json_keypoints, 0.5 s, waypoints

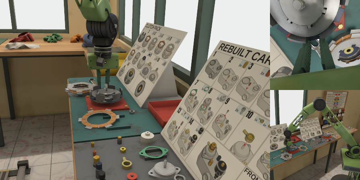R 852 134 837, 0 0 -100, -78 63 0, 19. Base. Camera 185 -480 1154, 77 54 -33, 58 -81 4
{"arm": {"points": [851.2, 134.3, 956.5, 867.1, 122.0, 836.6, 836.5, 146.7, 836.5]}, "base": [0.0, 0.0, 0.000]}

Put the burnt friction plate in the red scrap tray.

{"arm": {"points": [851.0, 128.5, 1000.1, 858.5, 121.7, 880.1, 843.2, 134.6, 880.1]}, "base": [0.0, 0.1, 0.000]}
